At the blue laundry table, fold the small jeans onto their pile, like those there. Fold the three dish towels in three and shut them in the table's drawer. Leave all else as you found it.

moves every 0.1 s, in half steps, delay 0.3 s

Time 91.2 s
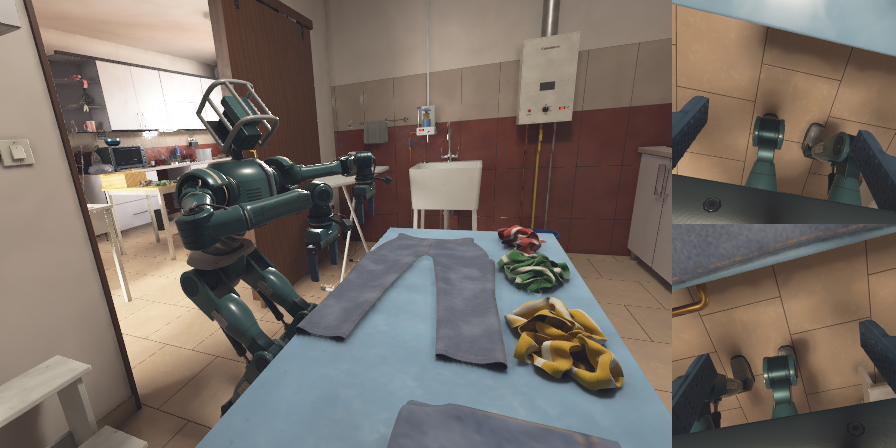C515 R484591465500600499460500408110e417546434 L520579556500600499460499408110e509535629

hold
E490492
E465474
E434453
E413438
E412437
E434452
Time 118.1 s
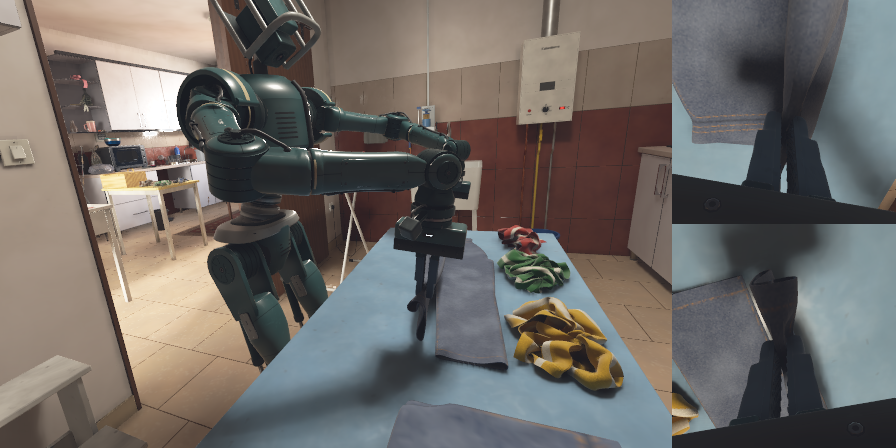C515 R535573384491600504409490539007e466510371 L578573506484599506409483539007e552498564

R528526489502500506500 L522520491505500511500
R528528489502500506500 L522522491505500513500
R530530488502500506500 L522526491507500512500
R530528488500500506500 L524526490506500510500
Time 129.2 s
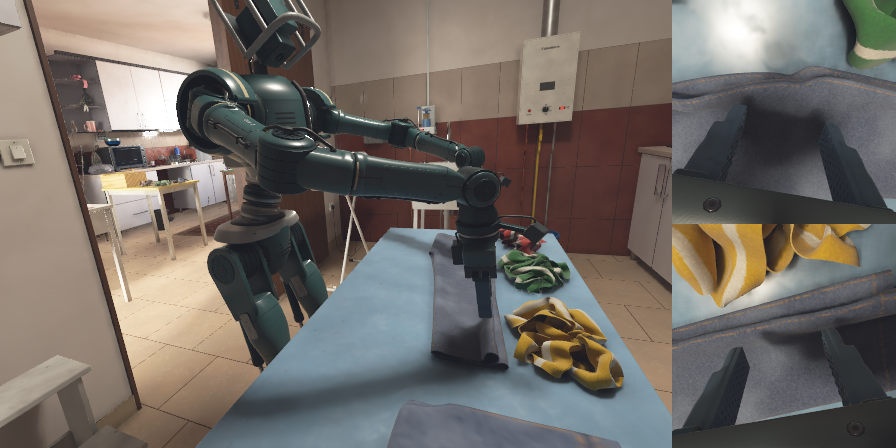C515 R559579385514599505461510409057e477509378 L592578483506599487460490409057e552504554

R472500473508498503500 L494500569496500510500
R474502474510500503500 L495502567495502509500
R477504475510500503500 L497504566495502509500
R480510478508498503500 L499514556497500508500
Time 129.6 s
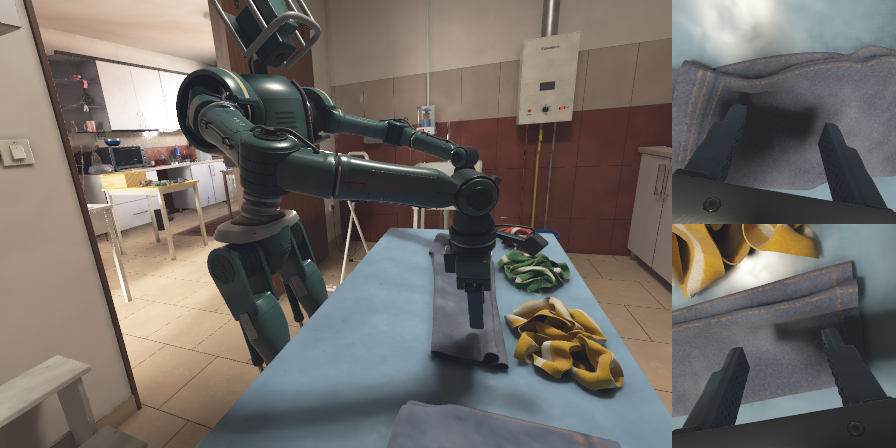C515 R552579378512599512461515409057e472509375 L591578499499599483461484409057e549503567

R487516484507498501500 L500522548499500507500
R491516489505500502500 L501522534498502505500
R493512492 L500516526
R497506497 L501508513499500503500
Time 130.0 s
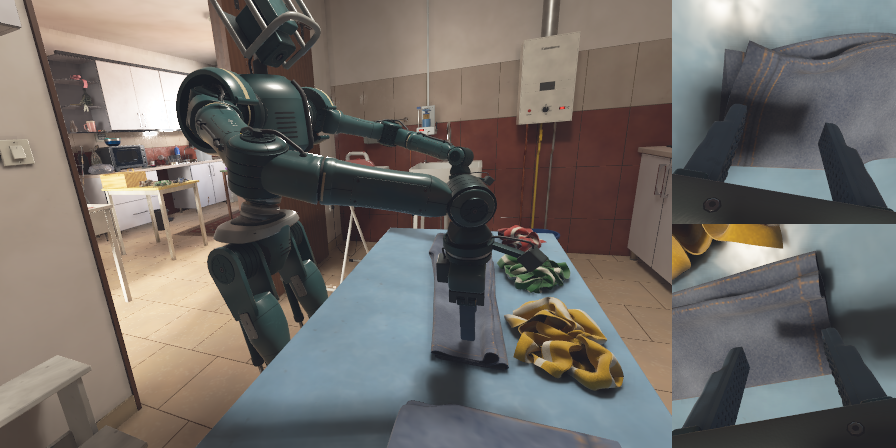C515 R548580373510598518462521410057e470510374 L591580512493598480462479410057e546504575

hold
R500502500
hold
L500502500
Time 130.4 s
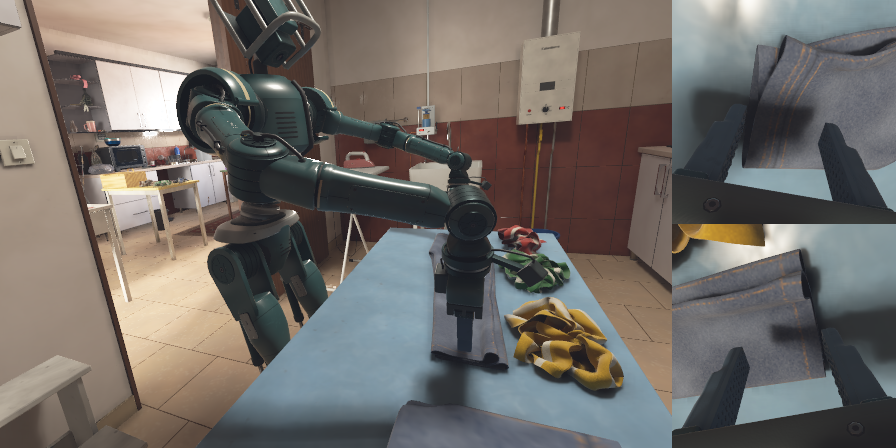C515 R546583372509598520461522410057e470511374 L591582517490597479462477411057e545505576

R500504500 L498506501
R500510500 L498512501
R498518501503498501500 L498518501
R498522501 L496522502501500497500
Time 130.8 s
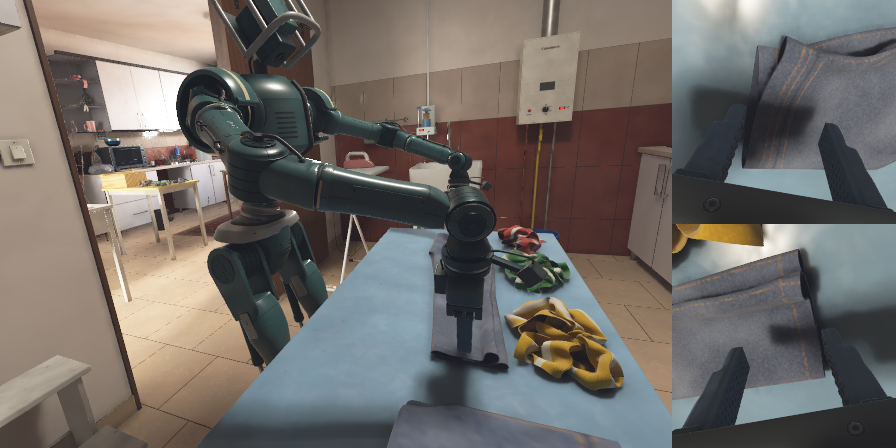C515 R546583372509598520461522410057e470511374 L591583517490597479462477411057e545505576

R497524499 L496524502
R497524499 L496524502
R498520501 L498520501
R498514501 L498514501e503498497
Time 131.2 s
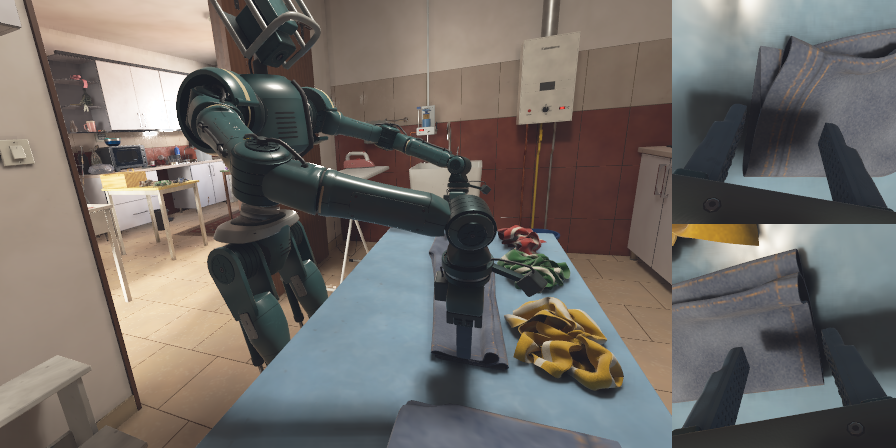C515 R546587372508597521462523410057e471513376 L590587517491598480461478410057e545507576

hold
hold
hold
hold
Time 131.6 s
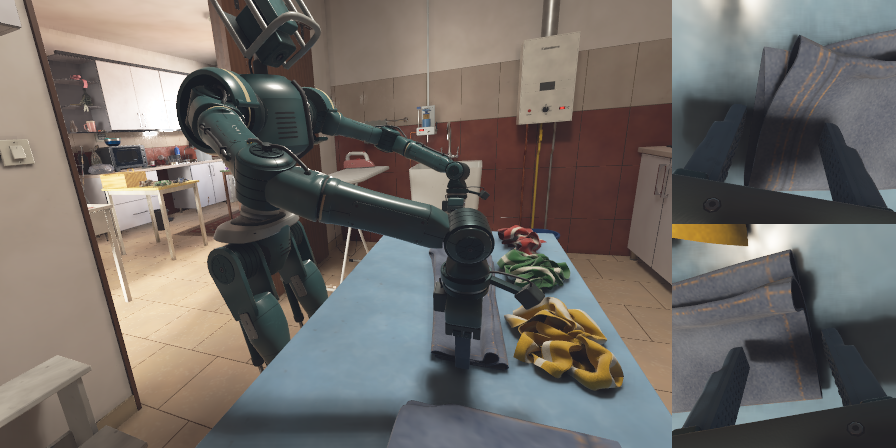C515 R545591372508597521462523410057e471515377 L590591517491598480461478410057e545507575

R502502499 L500502500
R501504502 L500504500
R501504502 L499506498
R501506502 L499506498
R501506502 L499504498
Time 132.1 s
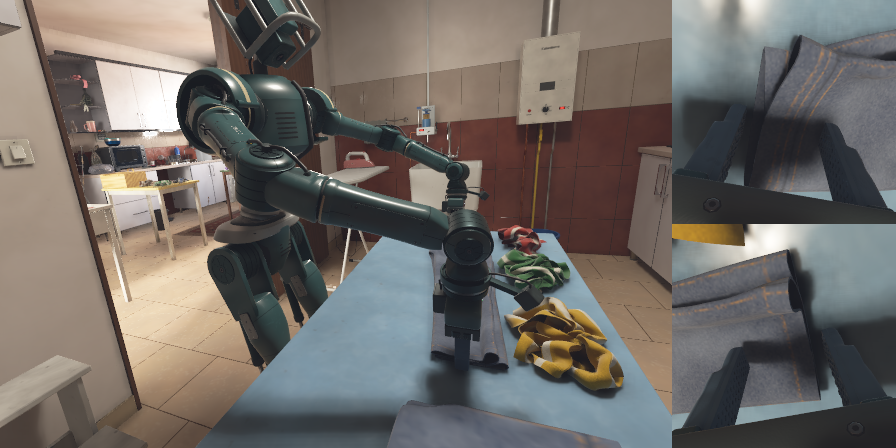C515 R546591371508597521462523410057e472515377 L590591517491598480461478410057e545507575

R501508502 L500506500
L500506500
R501506502 L499508498
hold
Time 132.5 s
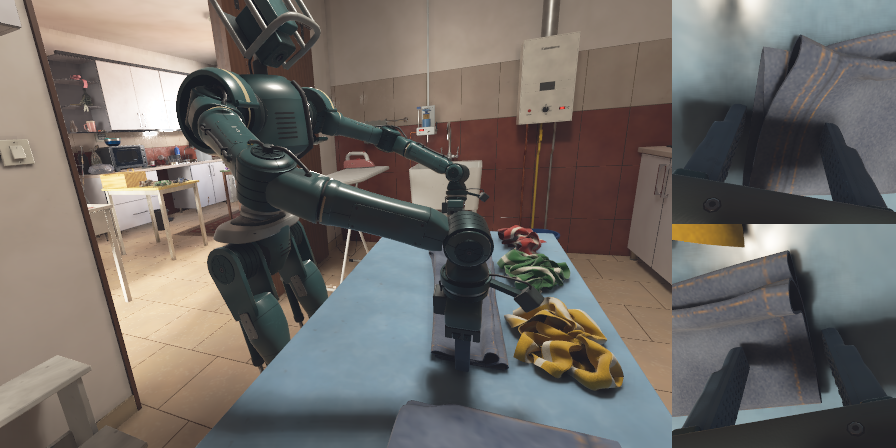C515 R546591372508597521462522410057e472515377 L589592517491598480461478410057e545508574

hold
L500506500
hold
hold
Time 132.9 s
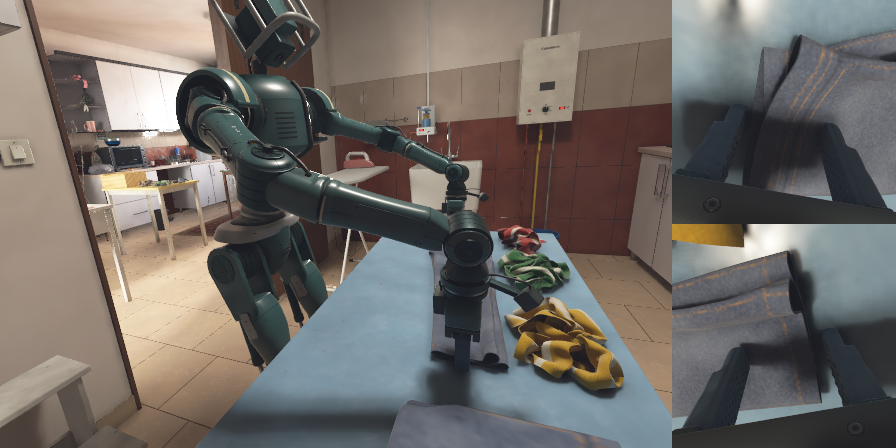C515 R546591372508598520462522410057e472515377 L589592517492598480461478410057e545508574

hold
R501506502500500500500 L500506500502500499500
R501508502496500502500 L500508500506500498500
R501510502493500503500 L500508500507500497500
R500510500491498504500 L500508500507500497500
R500508500491498504500 L500508500509500496500
R500508500491500504500 L501508502509500496500
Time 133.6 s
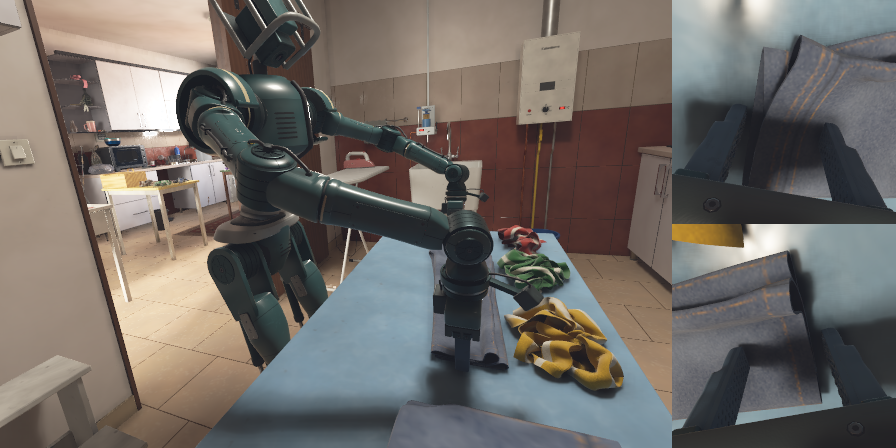C515 R546592372507598517461518410057e472515377 L589592517493598484461482409056e546508573

R500506500493500505500 L501508502509500496500
R500506500492500506500 L501508502509500496500
R500506500493500503500 L501506502507500497500
R500506500
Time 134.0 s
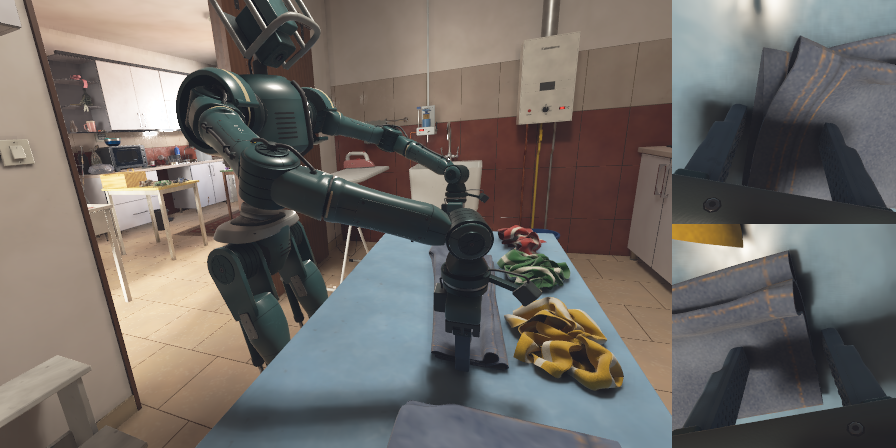C515 R546593372504599510461511409057e473514378 L589593517496599490461490408056e546507572

L500506500
R500506500
L500508500
R498508501
hold
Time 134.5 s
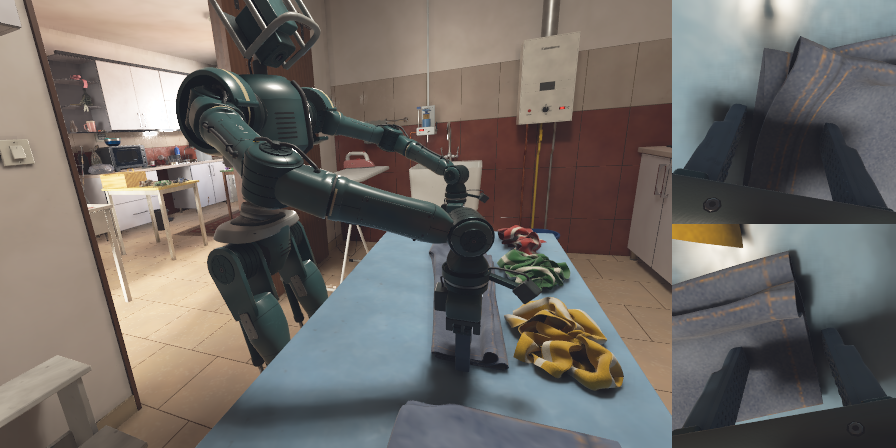C515 R546593372503600507461508408057e474514378 L589593517498600493461493408057e547507571

hold
R502508504501500502460 L499508498502500499460
R504508509501500502460 L496508491502500499460
R504508516500500500460 L494506485503500501460
R503508514500500500490 L493506483
R503508512499500503490 L493506483
R501508508499500503490 L492506486500500500500
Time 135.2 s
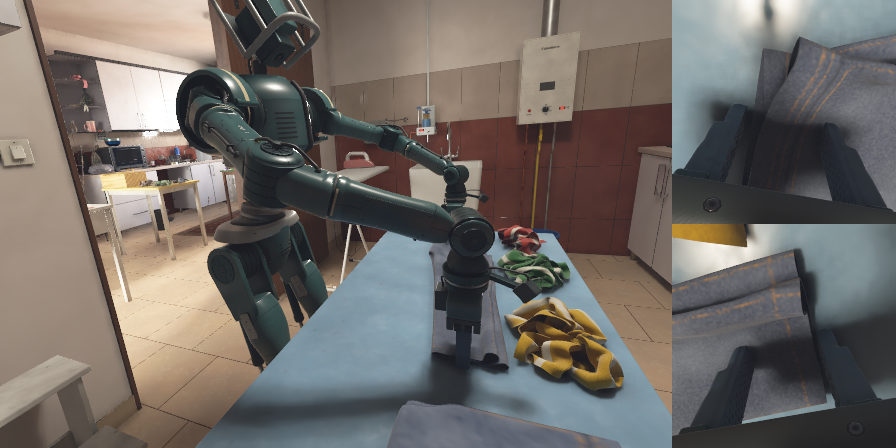C515 R546593373503600507461508408041e475514379 L589593516498600493461493408056e547507570

R502508510500500500490 L494508492500500500490
R500508504500500500490 L497508497500500500490
R499508503499500503490 L497506499502500499490
R499508503499500503490 L500508500503500501490
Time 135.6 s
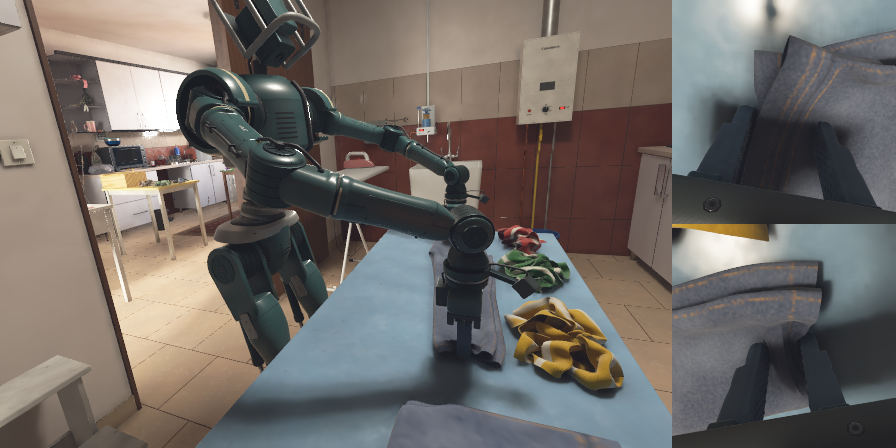C515 R547593376503600507461508408019e475514379 L588593513498600493461493408041e547508569

R501510502501498502494 L501508502501500502490
R501508502500498500494 L499508503500500500490
R499510503500500500495 L499510503502500499490
R498510501501500502495 L498510501503500501490
